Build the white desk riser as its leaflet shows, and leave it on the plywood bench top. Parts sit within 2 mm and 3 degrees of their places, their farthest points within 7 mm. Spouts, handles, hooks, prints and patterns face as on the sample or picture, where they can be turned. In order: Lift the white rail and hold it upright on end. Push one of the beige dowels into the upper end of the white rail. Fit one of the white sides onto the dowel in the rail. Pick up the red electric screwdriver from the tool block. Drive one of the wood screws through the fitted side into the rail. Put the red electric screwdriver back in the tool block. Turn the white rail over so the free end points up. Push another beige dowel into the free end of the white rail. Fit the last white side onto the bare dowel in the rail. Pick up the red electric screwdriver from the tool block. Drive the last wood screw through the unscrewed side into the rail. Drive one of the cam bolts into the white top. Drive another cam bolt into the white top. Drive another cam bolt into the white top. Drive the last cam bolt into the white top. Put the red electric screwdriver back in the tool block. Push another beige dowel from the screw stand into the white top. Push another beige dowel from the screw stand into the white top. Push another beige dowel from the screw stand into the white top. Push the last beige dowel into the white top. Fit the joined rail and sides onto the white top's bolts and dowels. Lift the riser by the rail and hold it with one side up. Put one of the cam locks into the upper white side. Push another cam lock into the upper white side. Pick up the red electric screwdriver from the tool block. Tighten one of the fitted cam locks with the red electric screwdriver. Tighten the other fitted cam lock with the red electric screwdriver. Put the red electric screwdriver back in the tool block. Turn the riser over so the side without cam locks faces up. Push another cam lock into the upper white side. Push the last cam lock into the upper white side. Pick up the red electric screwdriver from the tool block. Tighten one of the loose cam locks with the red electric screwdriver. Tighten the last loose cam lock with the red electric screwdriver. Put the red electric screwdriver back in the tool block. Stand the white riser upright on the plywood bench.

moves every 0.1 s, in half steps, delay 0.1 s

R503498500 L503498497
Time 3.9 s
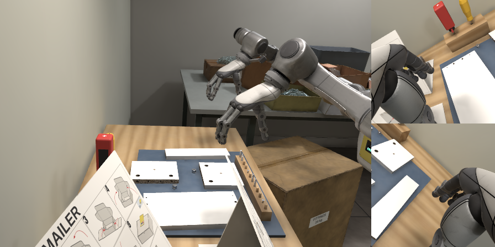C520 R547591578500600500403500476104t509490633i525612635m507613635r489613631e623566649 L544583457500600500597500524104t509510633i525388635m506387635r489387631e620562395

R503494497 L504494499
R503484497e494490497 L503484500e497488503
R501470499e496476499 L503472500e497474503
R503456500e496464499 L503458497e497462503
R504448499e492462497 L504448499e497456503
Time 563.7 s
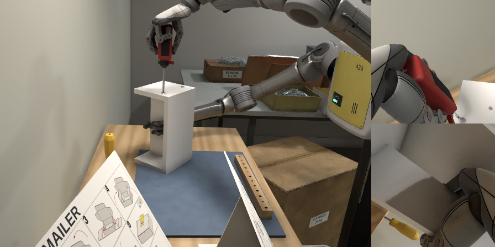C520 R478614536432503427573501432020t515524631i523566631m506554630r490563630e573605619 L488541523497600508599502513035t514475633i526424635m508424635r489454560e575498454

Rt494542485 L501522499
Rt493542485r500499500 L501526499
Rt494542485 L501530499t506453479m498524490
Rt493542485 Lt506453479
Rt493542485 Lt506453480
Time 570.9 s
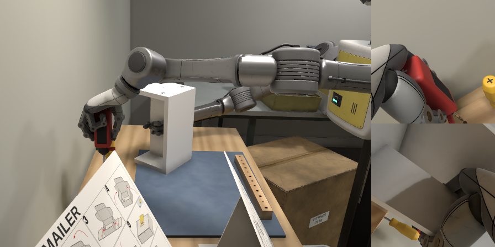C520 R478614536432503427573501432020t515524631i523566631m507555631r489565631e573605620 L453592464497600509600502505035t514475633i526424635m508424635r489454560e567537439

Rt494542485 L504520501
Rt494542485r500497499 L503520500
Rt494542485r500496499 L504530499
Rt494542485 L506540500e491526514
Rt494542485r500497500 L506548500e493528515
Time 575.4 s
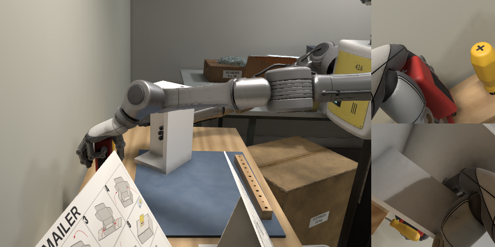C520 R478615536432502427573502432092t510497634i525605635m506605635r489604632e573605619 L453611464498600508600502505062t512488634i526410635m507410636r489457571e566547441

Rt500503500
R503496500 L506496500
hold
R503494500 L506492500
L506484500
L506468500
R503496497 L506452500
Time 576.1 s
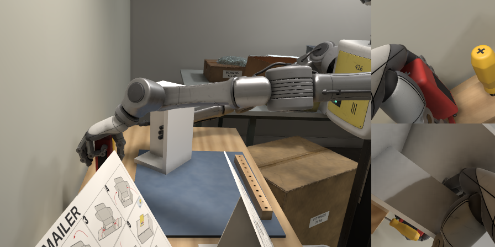C520 R478615536432502427573502432090t510498634i525604635m506605635r489604632e573605619 L453609464498600508600502505062t512488634i526410635m507410636r489457571e566546440

R503494497499500499500 L504434499
L504424499
R503494500 L504426499
L506434500
R504496501 L506454500
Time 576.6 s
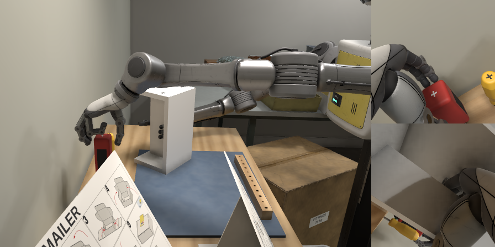C520 R478614536432502427573501432090t510498634i525604635m506605635r489604632e573605619 L453591464498600508600502505062t512488634i526410635m507410636r489457571e567537439

R507496504 L506470500e495488515
R514496512501500499500 Le494494517
R522496520
R531496529
R536496535
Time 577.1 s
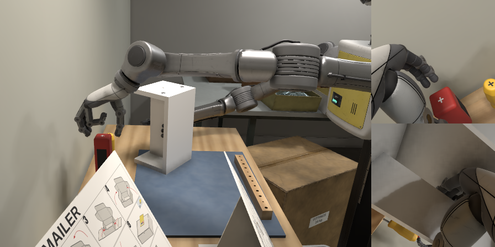C520 R482613540432503427573501432090t510498634i525604635m506605635r489604632e577606625 L453588464498600508600501505062t512488634i526410635m507410636r489457571e567534440

R540496539
R543496545
R551496550
R558496558
R565496565m501502500
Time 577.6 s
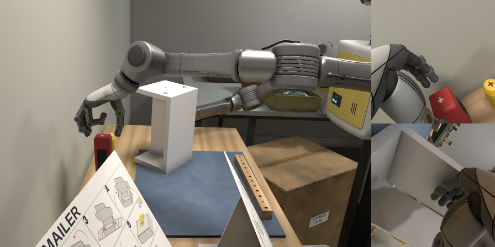C520 R494613553432503427573501432090t510498634i525605635m506603635r489604632e588608639 L453588464498600508600501505062t512488634i526410635m507410636r489457571e567534440

R562492565497500500500t501503500i500497500m500498500r500499500
R554484553496502493500t501507500i500494500m500494500r500496500
R539474538493504487500t501509500i500491500m500490500r500492500
R522462520491508479500t502510500i500490500m500489500r500490500
R511450506488510470500t502511500i500489500m500489500r500489500
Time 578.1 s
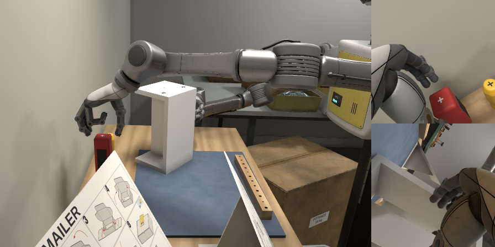C520 R505608565430507429570491429071t512507634i525595635m506594635r489597632e601606651 L453588464498600508600501505062t512488634i526410635m507410636r489457571e567534440

R504444499487512466500t502511500i500489500m500489500r500489500
R504442499485512467500t501509500i500494500m500495500r500489500
R504442499485512467500t500503500i500495500m500495500r500495500
R503442497484512466500t500502500i500496500r500496499
R503442497484510466500i500498500m500499500
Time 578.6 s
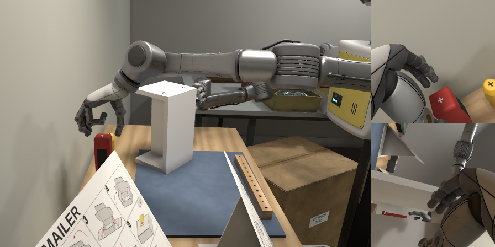C520 R505595566427521435555462425048t513518634i525583635m506583635r489583632e602601656 L453588464498600508600501505062t512488634i526410635m507410636r489457571e567534440

R503444497482510467500t501512499i499493499m500496499
R503444497481510469500t500500501i500499500m500499500
R501444499481510469500t500498500i500501500
R501442499481510469500t499496500
R501442499482510467500t500499500i500501500
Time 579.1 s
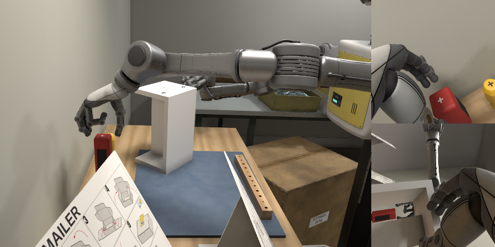C520 R505581566429532437533437430045t514520634i525581635m506581635r489582631e602595660 L453588464498600508600501505062t512488634i526410635m507410636r489457571e567534440

R503444497481510469500
R503444497481510469500
R503444500479508470500
R503444500478508471500
R501444499477508470500
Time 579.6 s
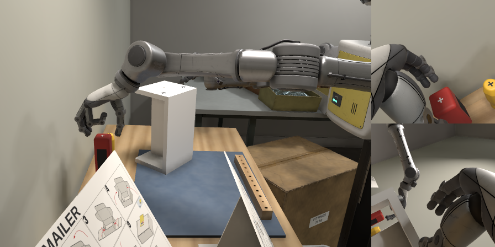C520 R506567566435541436506419442045t514520634i525582635m506581635r489582631e601587664 L453588464498600508600501505062t512488634i526410635m507410636r489457571e567534440

R501444499477508470500
R503446497478510468500
R507452496477510470500
R516460490478508471500
R526476484476508473500
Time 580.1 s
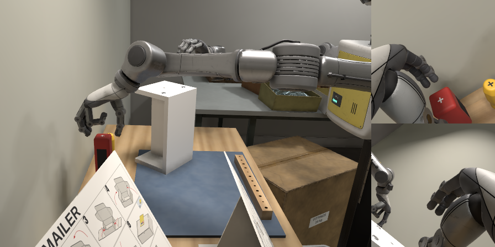C520 R507555565442545432478411460045t514520634i525582635m506581635r489582631e600582666 L453588464498600508600501505062t512488634i526410635m507410636r489457571e567534440

R533490477475508471500
R534506475474508473500
R527522479474508473500
R520536486474508473500
R513544490474508473500
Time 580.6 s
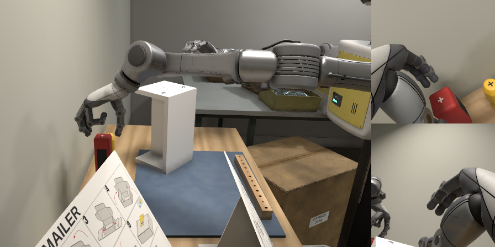C520 R514558560448542425453413484045t514520634i525582635m506581635r489582631e604595661 L453588464498600508600501505062t512488634i526410635m507410636r489457571e567534440

R510550493474508473500
R507552493474508473500
R509552495474508473500
R509552495472508474500
R509552495471508475500
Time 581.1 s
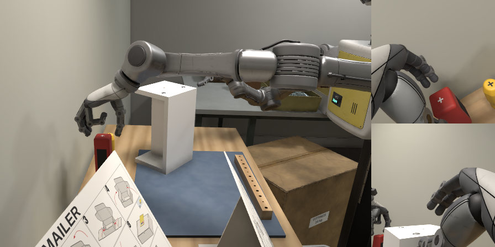C520 R516572559453535419432427508045t514520634i525582635m506581635r489582631e612616650 L453588464498600508600501505062t512488634i526410635m507410636r489457571e567534440

R507552493472508477500e538566441
R507552493474508475500
R509552495472508474500
R509552495471508475500 L504498499
R509552495469510477500
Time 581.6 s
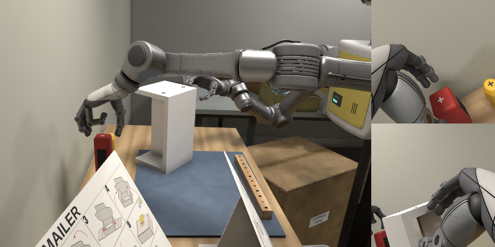C520 R517585557453524415420448530045t514520634i525582635m506581635r489582631e624632634 L453588464498600508600501505062t512488634i526410635m507410636r489457571e567534440

R509552495469510477500
R509552495469510477500
R509554495471510478500
R509554495471510478500
R510552493471510478500
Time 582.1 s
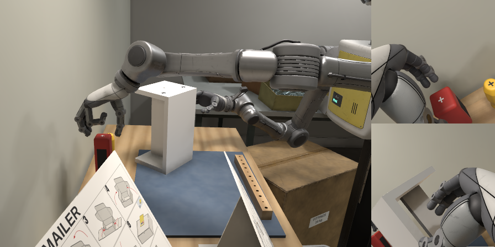C520 R519599556449510414415476548045t514520634i525582635m506581635r489582631e638643613 L453588464498600508600501505062t512488634i526410635m507410636r489457571e567534440

R510550493471510478500
R509546495473510481500
R506532497479506487500
R504518499487504493500
R503508500496502496500
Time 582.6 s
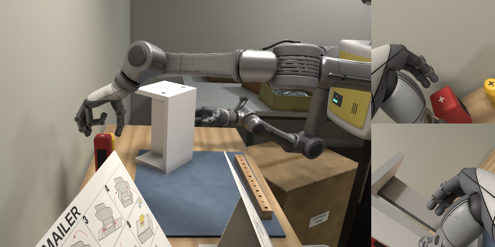C520 R520609555444499417417499556045t514520634i525582635m506581635r489582631e648647597 L453588463498600508600502505062t512488634i526410635m507410636r489457571e566534440

hold
hold
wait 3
R500498500
hold
hold
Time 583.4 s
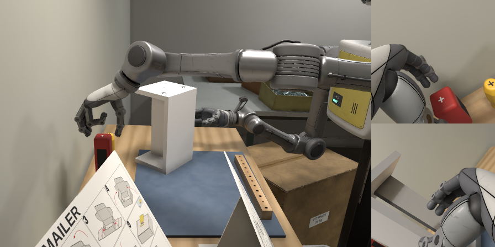C520 R520609555444500417417500556045t514520634i525582635m506581635r489582631e648647596 L453588464498600508600502505062t512488634i526410635m507410636r489457571e566534440

hold
R500500492500502500500
R497500483
R489498469500502500500e485502462
R484498460500504500500e477500453
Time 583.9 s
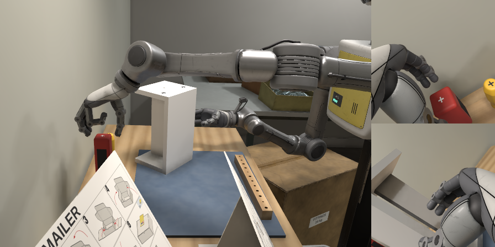C520 R519609553443500418418500557045t514520634i525582635m506581635r489582631e648647593 L453588464498600508600502505062t512488634i526410635m507410636r489457571e567534440

R477498456e471500447
R473498457e468498453
R470496457e462496464
R473498457e462496475
R473498457e462496481
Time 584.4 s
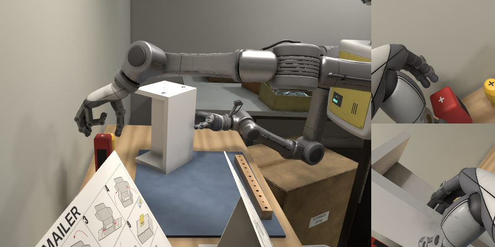C520 R512609542442500419419500558045t514520634i525582635m506581635r489582631e641647582 L453588463498600508600502505062t512488634i526410635m507410636r489457571e566534440

R472498460e464494482
R479498467e469494485
R488498479e478496491
R495498491
hold
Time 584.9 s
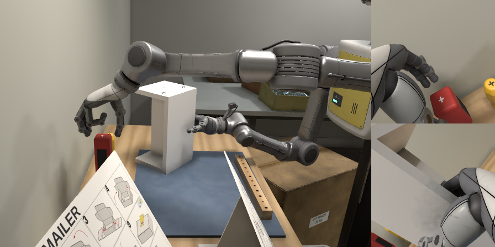C520 R506609533442500419419500558045t514520634i525582635m506581635r489582631e634646578 L453588463498600508600502505062t512488634i526410635m507410636r489457571e567534440

R501498501
Rt500502500i500499500m500498500r500499500
Rt501505500i500496500m500495500r500496500
Ri500496500m500495500
Rt501504500i500496500m500495500r500496500
Rt501504500i500496500m500495500r500496500
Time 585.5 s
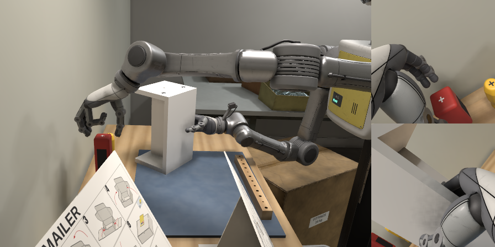C520 R506609533442500419419500558035t514525634i525577635m506576635r489578631e633645578 L453588463498600508600502505062t512488634i526410635m507410636r489457571e567534440

Ri500496500m500495500r500496500
Rt501504500i500496500m500495500r500496500
Rt501504500i500496500m500495500r500496500
Ri500496500m500495500r500496500
Rt501504500i500496500m500495500r500496500
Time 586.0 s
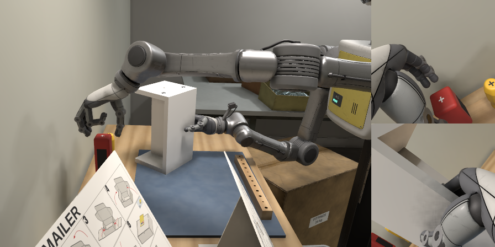C520 R506609533442500419419500558024t515530634i525572635m506568635r489572631e633645578 L453588463498600508600502505062t512488634i526410635m507410636r489457571e567534440

Ri500496500m500495500r500496500
Rt501504500i500496500m500499500r500496500
Rt501504500i500496500r500496500
Rt501504500i500495500r500496500
Rt501504500i500495500r500496500
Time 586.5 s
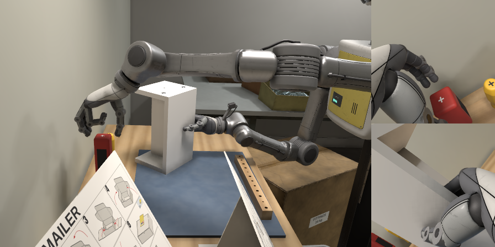C520 R506609533442500419419500558014t516535634i525566635m506566636r489566631e633645578 L453588463498600508600502505062t512488634i526410635m507410636r489457571e567534440

Rt501508497i499495498m500496498r500499500
Rt503527489i498486494m500491496r500496499
Rt505542478i497477489m499486494r500494498
Rt506544475i496475488m499486494r500493497
Rt506544475i494475488m499485494r500493497
Rt506545474m500486494
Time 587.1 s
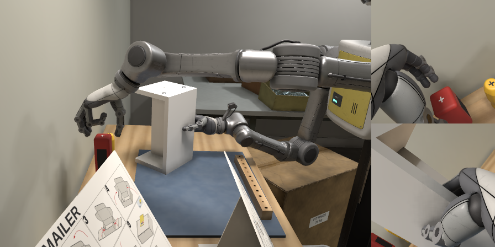C520 R506609533442500419419500558009t516538634i530563635m506564635r489564631e633645578 L453588463498600508600501505062t512488634i526410635m507410636r489457571e567534440

Rt506544474i493474487
Rt506544475
Rt506544475
R497494503497500497500t506544475
R491490508496500496500t506544474e476498524
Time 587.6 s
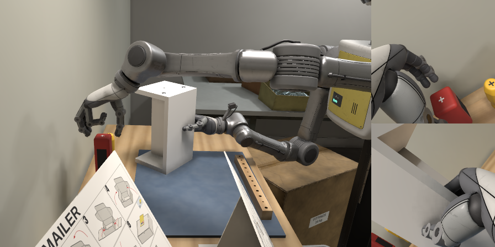C520 R506609533442500419419500558009t517538634i526563635m507564635r489564631e633645578 L453588463498600508600502505062t512488634i526410635m507410636r489457571e567534440

R480482517493500493500t506544474e458496543
R471476522492498489500t506544474e444492554
R468470525490498487500t506544474e435486560
R467468526490500487500t506544474e435482560
R466466528490502487500t506544475e438480548
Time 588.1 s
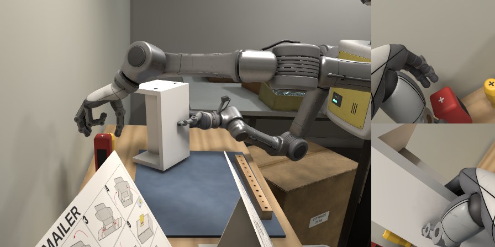C520 R500606537442500418419510557009t517538633i526563635m507564635r489564631e624644588 L453588463498600508600501505062t512488634i526410635m507410636r489457571e567534440

R466468528490500487500t506544475e441478534
R466468528490500487500t506544475e446478527
R467468526490500484500t506544475
R473464524489500483500t506544475i495472486
R480460519488500481500t506543475
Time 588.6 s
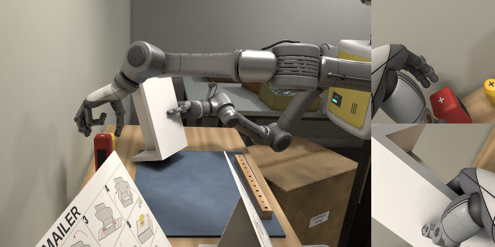C520 R489599545442500418422529555009t517538633i525565635m507563635r489562630e607638599 L452588464498600508600501505062t512488634i526410635m507410636r489457571e567534440

R490456510485502478500t506543475r500496499
R499452504483500477500t506543475
R504454501490498484500t506543475i496470485
R506458506501498496500t505543475
R507466510514496509500t505543476r500496499
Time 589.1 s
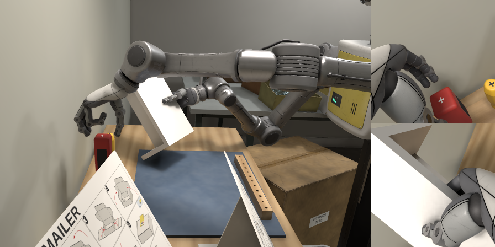C520 R487590547442501418429549551009t517539633i524566636m507563635r489561630e599633600 L452588464498600508600501505062t512488634i526410635m507410636r489457571e567534440

R508470514525494520500t505542476m499486493e488484542
R508472514532494525500t505543476e493486551
R510472516533494526500t505543476e493484548
R510472513532494527500t505543476r500496498e495484547
R510474513532494527500t505543476
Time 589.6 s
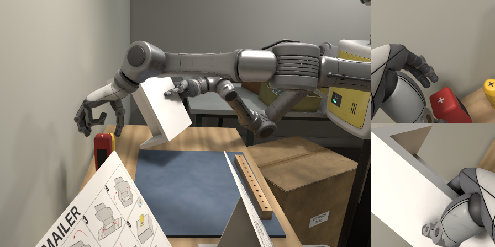C520 R488584551445512417421525556009t517539633i524566636m506563635r488561630e595628612 L452588464498600508600501505062t512488634i526410635m507410636r489457571e567534440

R510472513531494526500t505543476
R511472514531492526500t505543476r501497499
R511472514532492527500t505543476
R511472514532494527500t505543476
R510472513532494527500t505542476r500497499
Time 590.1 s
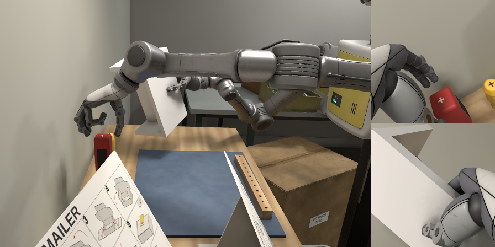C520 R490579554447524419416492553009t517539633i524566636m506563635r489560630e595623624 L452588464498600508600501505062t512488634i526410635m507410636r489457571e567534440

R511472512531494526500t504542476
R510472513532494525500t504543476e496470548
R511472514533494526500t504542476e498468547
R511472514532494527500t504542476i496469484e499472542
R512474513532496527500t504542476e501474535
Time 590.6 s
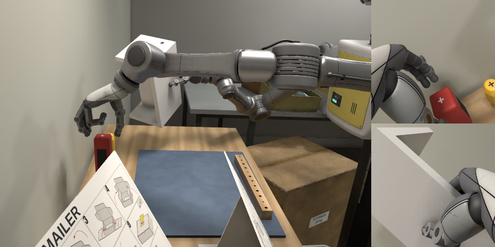C520 R492574558445536425418461542009t517539633i524566636m506563635r489560630e595616635 L452588464498600508600501505062t512488634i526410635m507410636r489457571e567534440

R511472512532496527500t504542476e499472534
R513472510533496526500t504542476r500496499e498472532
R514474512533496526500t504542476e499474531
R512476513531496526500t504542476e502474531
R512480516532496527500t504542476r500495498e506474533
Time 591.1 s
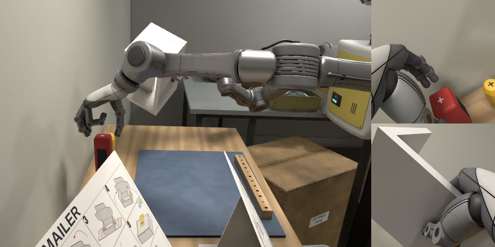C520 R493570561440543433426437526009t517539633i524566636m506563635r489561631e595610643 L452588464498600508600501505062t512488634i526410635m507410636r489457571e567534440

R514486517532496527500t503542476e509478530
R517488517532496527500t503542476e514482529
R517490517531496526500t503542476e515482524
R515492519531496526500t503542476e517484523
R515494519533498526500t503542476e515486522
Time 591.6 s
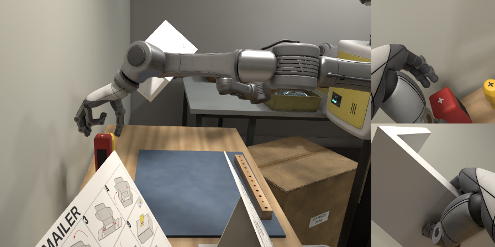C520 R496568567432548445443418500009t517539633i525565636m506563635r489561631e599602654 L452588464498600508600501505062t512488634i526410635m507410636r489457571e567534440

R515494519533498526500t503542476r500494498e515488519
R515492516532496527500t503542476e514490517
R515492519529496527500t503543477r500493497e517494514
R515494519529496527500t503543477
R515492519531496529500t503543476i495471485m500487493
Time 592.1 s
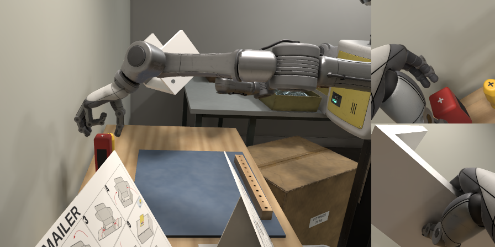C520 R498569572423546457461411474009t517538633i525564635m506563635r489562632e604598660 L452588464498600508600501505062t512488634i526410635m507410636r489457571e567534440

R515494516528496526500t503543476r500492496
R513494510517498517500t503543476i495471485
Rt503543476
R504492499500500503500t503543477i495473486
Rt503543477m499487493
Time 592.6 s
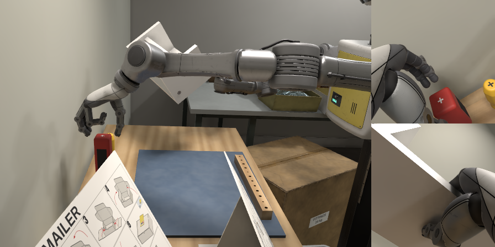C520 R500569575418542462474413459009t516538633i525563635m507563636r489563632e607598661 L453588464498600508600501505062t512488634i526410635m507410636r489457571e567534440

R504492499499500504500t503543477
Rt503543477
Rt503543477
Rt503543477
Rt503543477
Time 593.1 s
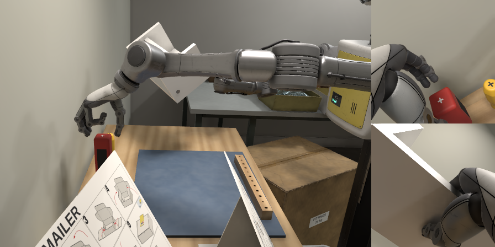C520 R500569576417542462474413459009t517538633i525563635m507563636r488563632e607598661 L452588464498600508600501505062t512488634i526410635m507410636r489457571e567534440

R506490497t503543477
R507490496t502543477
R507490496t502543477
Rt502543477r501490496
Rt502543477
